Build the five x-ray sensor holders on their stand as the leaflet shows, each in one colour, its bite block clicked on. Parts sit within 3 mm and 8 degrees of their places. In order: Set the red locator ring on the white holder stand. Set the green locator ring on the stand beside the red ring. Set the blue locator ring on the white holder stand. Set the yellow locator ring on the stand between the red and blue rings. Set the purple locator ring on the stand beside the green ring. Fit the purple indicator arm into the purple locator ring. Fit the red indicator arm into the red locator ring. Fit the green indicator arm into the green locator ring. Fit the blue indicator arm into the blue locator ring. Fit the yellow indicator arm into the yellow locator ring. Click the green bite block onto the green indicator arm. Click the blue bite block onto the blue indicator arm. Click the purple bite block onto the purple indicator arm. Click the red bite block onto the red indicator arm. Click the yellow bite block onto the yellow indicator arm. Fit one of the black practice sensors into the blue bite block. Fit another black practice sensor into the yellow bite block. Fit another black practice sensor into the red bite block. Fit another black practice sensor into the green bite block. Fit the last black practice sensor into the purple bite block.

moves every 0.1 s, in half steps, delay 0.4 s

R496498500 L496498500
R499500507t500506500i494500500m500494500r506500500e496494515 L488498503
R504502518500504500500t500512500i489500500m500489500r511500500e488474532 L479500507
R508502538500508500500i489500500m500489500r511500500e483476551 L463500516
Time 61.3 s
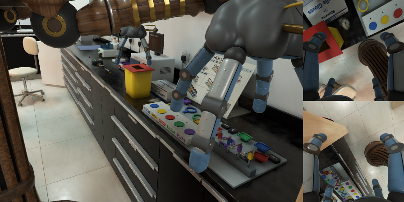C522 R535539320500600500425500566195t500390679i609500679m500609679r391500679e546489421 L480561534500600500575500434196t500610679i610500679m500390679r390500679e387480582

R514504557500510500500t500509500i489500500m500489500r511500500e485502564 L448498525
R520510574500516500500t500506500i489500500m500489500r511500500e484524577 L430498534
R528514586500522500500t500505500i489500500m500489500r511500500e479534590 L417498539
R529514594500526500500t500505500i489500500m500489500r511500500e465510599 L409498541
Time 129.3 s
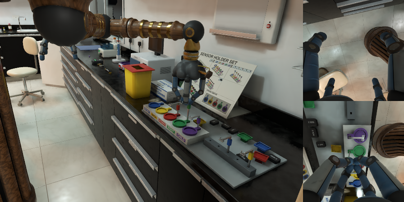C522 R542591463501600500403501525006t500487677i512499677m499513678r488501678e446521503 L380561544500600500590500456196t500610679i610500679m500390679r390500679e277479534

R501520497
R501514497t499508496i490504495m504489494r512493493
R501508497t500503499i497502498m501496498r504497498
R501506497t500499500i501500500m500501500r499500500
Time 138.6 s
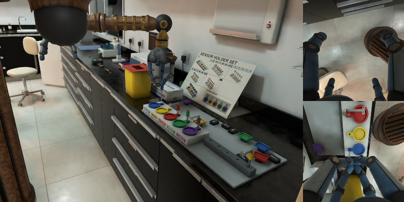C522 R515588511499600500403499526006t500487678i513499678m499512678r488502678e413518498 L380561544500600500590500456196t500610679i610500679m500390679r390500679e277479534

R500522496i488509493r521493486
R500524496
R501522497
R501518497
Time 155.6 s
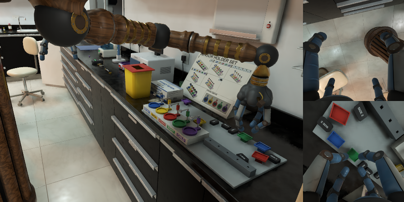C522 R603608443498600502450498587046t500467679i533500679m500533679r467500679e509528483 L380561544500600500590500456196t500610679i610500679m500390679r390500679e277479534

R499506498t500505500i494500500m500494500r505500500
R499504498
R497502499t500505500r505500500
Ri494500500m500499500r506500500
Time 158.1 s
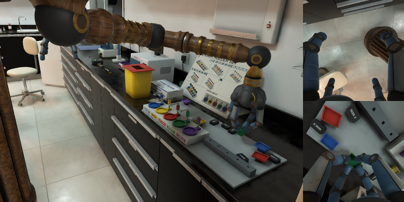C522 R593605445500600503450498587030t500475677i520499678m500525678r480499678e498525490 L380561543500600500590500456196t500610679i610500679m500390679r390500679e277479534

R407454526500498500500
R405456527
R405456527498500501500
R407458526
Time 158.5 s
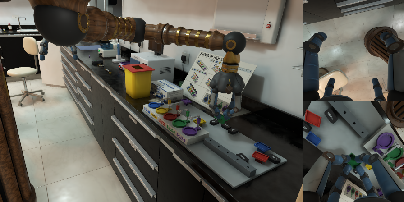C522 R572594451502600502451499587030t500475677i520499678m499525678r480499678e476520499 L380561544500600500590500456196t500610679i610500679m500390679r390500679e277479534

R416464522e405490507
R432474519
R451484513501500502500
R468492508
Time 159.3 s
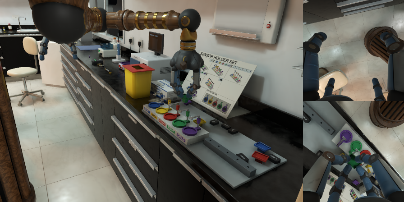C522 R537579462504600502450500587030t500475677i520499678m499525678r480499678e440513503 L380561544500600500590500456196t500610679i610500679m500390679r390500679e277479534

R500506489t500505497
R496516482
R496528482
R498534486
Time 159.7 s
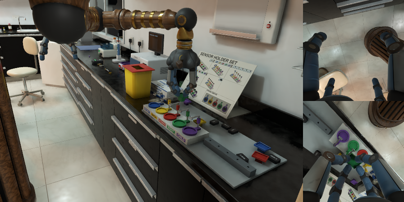C522 R536579463503600502450500587030t500475677i520499678m500525678r480499678e439513503 L380561544500600500590500456196t500610679i610500679m500390679r390500679e277479534

R500532491
R502526495
R501516497
R501508497
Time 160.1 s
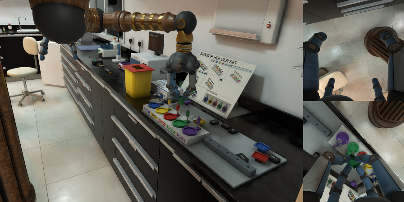C522 R535584460503600502450500587030t500475677i520499678m500525678r480499678e440516503 L380561544500600500590500456196t500610679i610500679m500390679r390500679e277479534

hold
R501500497
hold
hold
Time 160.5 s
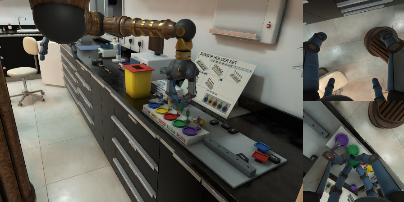C522 R535589460503600502450500587030t500475677i520499678m500525678r480499678e440518503 L380561544500600500590500456196t500610679i610500679m500390679r390500679e277479534

R501508497
R501514497
R501514497
R504518498t500507497i485501492m500487493r514501492
R504518498t500508496i483502490m500485492r516501491
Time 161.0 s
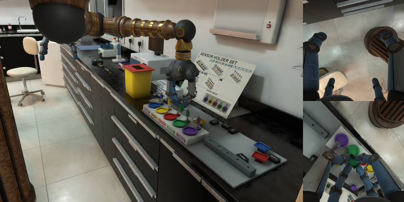C522 R535590460503600502450500587030t500475677i520499678m500525678r480499678e440519503 L380561544500600500590500456196t500610679i610500679m500390679r390500679e277479534

Rt500510495i480502489m500483491r517501490
R506516499
R506514499
R504508498
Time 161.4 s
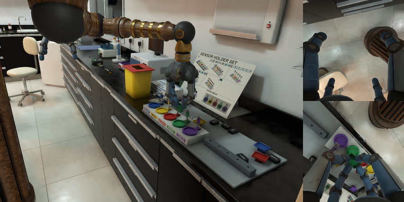C522 R535590460503600502450500587030t500475677i521498678m500524677r480499677e440519503 L379561543500600500590500456196t500610679i610500679m500390679r390500679e277479535

R504500498t500509495i480502489
R504496498t500506497i487502493m500489494r510501494
R503492497t500499500i501502498m500499499r498501499
Rt500494502i510502500m500507501r489501501
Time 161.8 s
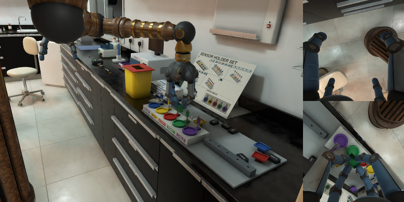C522 R535590460503600502450500587030t500475677i521498678m500524677r480499677e440519503 L380561544500600500590500456196t500610679i610500679m500390679r390500679e277479535

R498496496t500493502i512502501m500508502r488501502
Rr489501502
Rt500498501i505500501r495501501
R503498497t500498500i503500500m500502500r497500500
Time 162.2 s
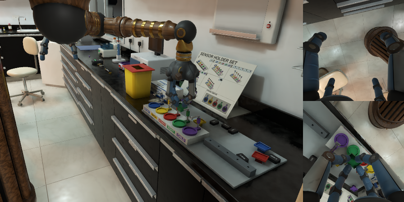C522 R535589460503600502450500587032t500473677i522500677m500525677r478499677e440518503 L380561544500600500590500456196t500610679i610500679m500390679r390500679e277479534

R505490496t500499500
R510482493i501500500r499500500
R528484485m500501500
R551494477e564502500
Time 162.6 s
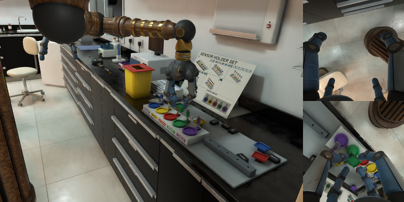C522 R535589460503600502450500587045t500467679i533500678m500532679r468500679e440518503 L380561544500600500590500456196t500610679i610500679m500390679r390500679e277479534

R574506469501500502500e591508497
R590514462e605514490
R598518459
R597520457500500500500
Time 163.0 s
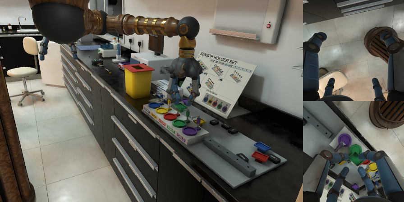C522 R541586457503600502450500587047t500467679i533500679m500533679r467500679e448517503 L380561544500600500590500456196t500610679i610500679m500390679r390500679e277479534

R595522458
R596522459502500499500
R596524459503500501500
R596524459e597522457
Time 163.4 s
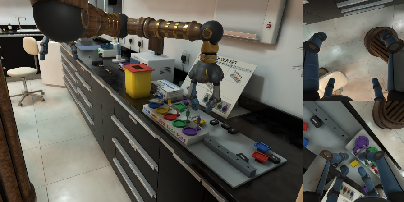C522 R565590448501600502450499587047t500467679i533500679m500533679r467500679e472519500 L380561544500600500590500456196t500610679i610500679m500390679r390500679e277478534

R598526459500500500500e591524453
R596528459
R592528461
R588526463
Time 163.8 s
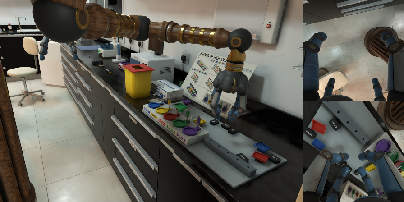C522 R583595441499600502450497587047t500467679i533500679m500533679r467500679e495521492 L380561544500600500590500456196t500610679i610500679m500390679r390500679e277479534

R574522469501500497500
R557518475
R537512484
R521506493
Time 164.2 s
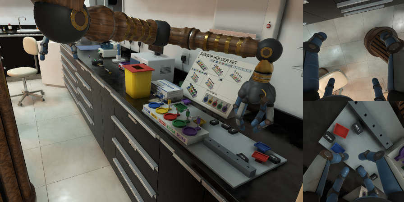C522 R606602431498600502450497587047t500467679i533500679m500533679r467500679e514524479 L380561543500600500590500456196t500610679i610500679m500390679r390500679e277479534

hold
R499498498
hold
hold
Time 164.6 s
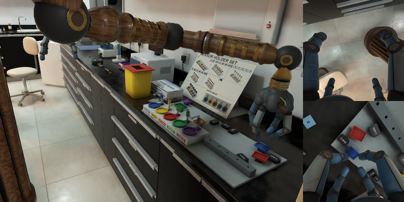C522 R613605428498600502450497586047t500467679i533500679m500533679r467500679e522525473 L380561543500600500590500456196t500610679i610500679m500390679r390500679e277479534

hold
hold
R498498501
R496498502
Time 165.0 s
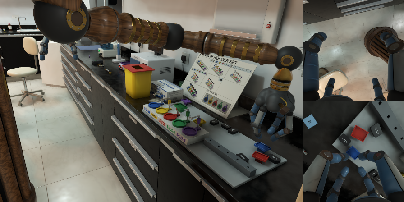C522 R614605428499600502450498586047t500467679i533500679m500533679r467500679e522525473 L380561543500600500590500456196t500610679i610500679m500390679r390500679e277479534

hold
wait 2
R496504491
R495514485
R494524483
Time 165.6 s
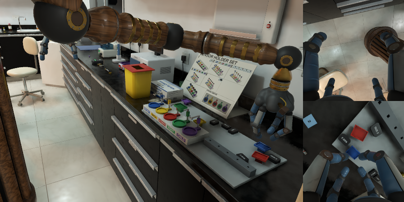C522 R613605428499600502450498586047t500467679i533500679m500533679r467500679e521525473 L380561543500600500590500456196t500610679i610500679m500390679r390500679e277479534

R495530485
R496530491500498500500
R498524496
R499514498500500500500
R498508496t500503500i498500500m500497500r502500500
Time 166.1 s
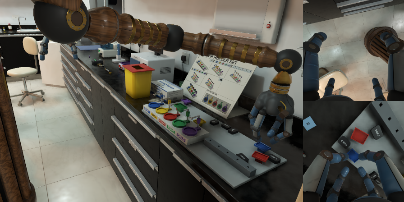C522 R613610425499600502450498587047t500467679i533500679m500533679r467500679e522528472 L380561543500600500590500456196t500610679i610500679m500390679r390500679e277479534

R497504499t500505500i496500500m500495500r504500500
R497502499t500505500m500495500r505500500
Rt500505500i496500500m500495500r505500500
Rt500499500i496500500m500499500r505500500
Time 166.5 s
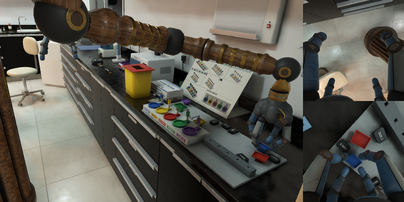C522 R613614425499600502449498586046t500467679i533500679m500533679r467500679e522530471 L380561543500600500590500456196t500610679i610500679m500390679r390500679e277479534

Ri496500500r505500500
Rt500499499i495500500r505500500
Ri495500500r505500500
R499498498i495500500r505500500
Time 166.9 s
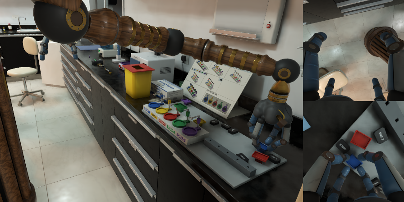C522 R613614425499600502449498586039t500471679i529500679m500530680r472500679e522530471 L380561543500600500590500456196t500610679i610500679m500390679r390500679e277479534

Ri495500500r500500499
Rt500503499i496500498m500495498r505500498
Rt500505498i493500496m500491496r508500496
Rm500491496
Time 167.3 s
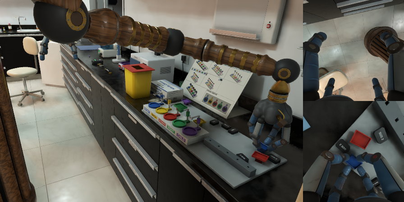C522 R613614425499600502449498586040t500470679i524500679m500530679r477500679e522530471 L380561544500600500590500456196t500610679i610500679m500390679r390500679e277479534

Rt500504499i494500497m500493497r507500497
Rt500503499i493500497m500492497r508500497
R498496496i492500496m500491496r509501496
R496486500t500502498i491500495m500490495r510501495
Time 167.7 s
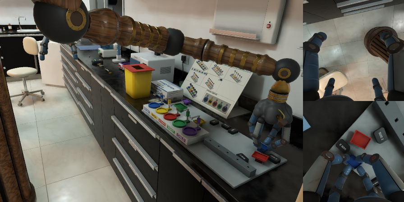C522 R613614425499600502449498586032t500474677i521500678m500526678r480500678e522530471 L380561543500600500590500456196t500610679i610500679m500390679r390500679e277479534

R491476504t500504498i490501495m500489495r511501494
R473470519i489501494m500488494r512501493
R453468536t500505498i488501494r513501493e452492544
R434466553t500506497i487501493m500487493r514501492e432498554
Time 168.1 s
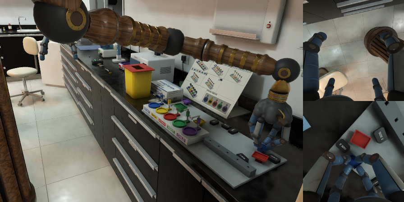C522 R612614425499600502449498586030t500475677i521499678m500525678r480499678e522529472 L380561544500600500590500456196t500610679i610500679m500390679r390500679e277479534

R420468562t500507496i485501492m500485492r515501491e419492560
R417472563500500500500t500508496i484501491m500484491r517501490
R417474563t500509496i483501491m500483491r518501490
R417472565t500509495i482501490m500482490r519501489
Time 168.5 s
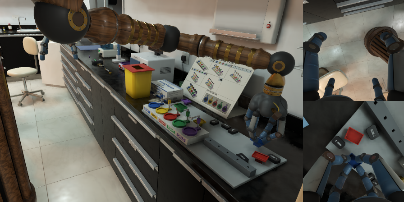C522 R603607433500600502449498586030t500475677i521499678m500525678r480499678e512527480 L380561543500600500590500456196t500610679i610500679m500390679r390500679e277479534

R417474565498500501500
R417474563
R417474563e403494532
R417474565501500502500
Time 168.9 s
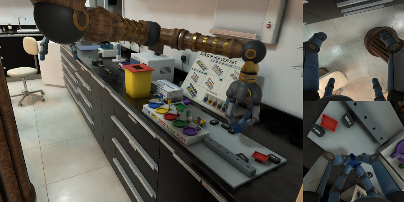C522 R585600447501600502449498586030t500475677i521499678m500525678r480499678e492523493 L380561544500600500590500456196t500610679i610500679m500390679r390500679e277479534

R417476565
R419474564500500500500
R419474564
R418474563
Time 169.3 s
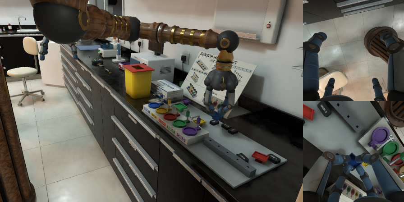C522 R569595460502600501449500586030t500475677i521499678m500525678r480499678e470521500 L380561544500600500590500456196t500610679i610500679m500390679r390500679e277479534

R418476563500500500500e402490500
R421476564e402494496
R421476564
R419476564
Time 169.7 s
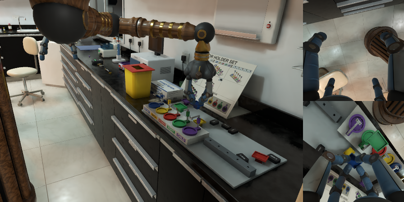C522 R551590475503600501450500586030t500475677i521499678m500525678r480499678e447516503 L380561544500600500590500456196t500610679i610500679m500390679r390500679e277479534

R418478563
R419480560500500500500
R424480560
R435484551
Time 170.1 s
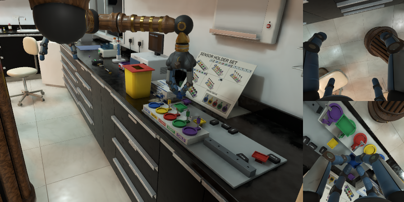C522 R530584492503600501450501586030t500475677i521499678m500525678r480499678e425514502 L380561544500600500590500456196t500610679i610500679m500390679r390500679e277479534

R449490538e458504484
R468496525t500507496i485501491m500485492r516501491e471506489
R482500514t500506497i487501493m500487493r514501492
Rt500505498i488501494m500488494r513501493
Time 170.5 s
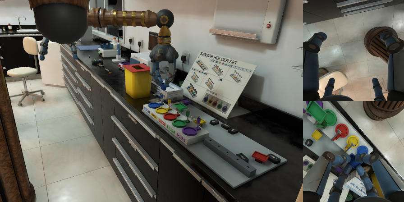C522 R515580504504600501450501587030t500475677i521499678m500525678r480499678e407511497 L380561544500600500590500456196t500610679i610500679m500390679r390500679e277479534

R499498498
hold
hold
hold
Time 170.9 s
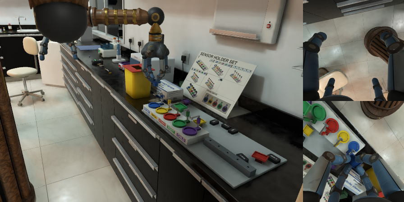C522 R508579509504600501450501586030t500475677i521499678m500525678r480499678e403511495 L380561544500600500590500456196t500610679i610500679m500390679r390500679e277478535

hold
R503500497
R505500496
hold
hold
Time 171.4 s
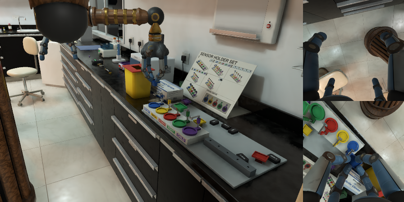C522 R508579509503600501450501586030t500475677i521499678m500525678r480499678e403511495 L380561544500600500590500456196t500610679i610500679m500390679r390500679e277478534

hold
R500506489
R499516483
R501528482502498499500
R501534488
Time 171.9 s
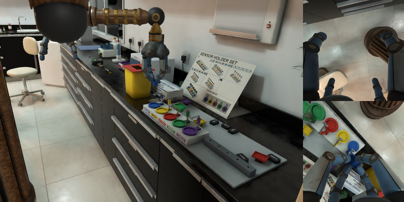C522 R509579509503600501450501586030t500475677i521499678m500525678r480499678e403511495 L380561544500600500590500456196t500610679i610500679m500390679r390500679e277478534

R501532493
R502524495
R500516496
R501508497
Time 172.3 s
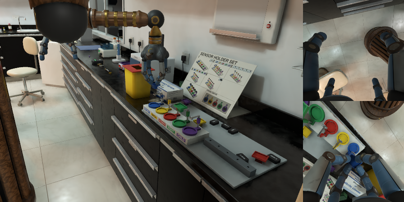C522 R508584507504600502449500586030t500475677i521499678m500525678r480499678e403514495 L380561544500600500590500456196t500610679i610500679m500390679r390500679e277478534

R501502497
hold
hold
R501506497
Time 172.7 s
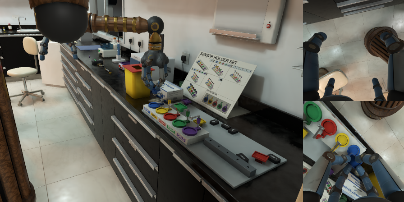C522 R508589506504600502449500586030t500475677i521499678m500525678r480499678e403516495 L380561544500600500590500456196t500610679i610500679m500390679r390500679e277478535

R501512497
R503514497t500506497i487501493m500487494
R504518498501500502500t500507496i485501491m500485492r516501491
R504520498t500509495i483501490m500483491r517501490
Ri481501490m499482491r518501490
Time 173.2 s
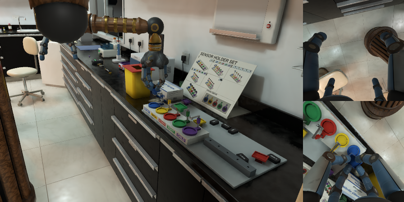C522 R508590506504600502449500586030t500475677i521499678m500525678r480499678e402517494 L380561544500600500590500456196t500610679i610500679m500390679r390500679e277478535

hold
hold
R504508498
R504502498
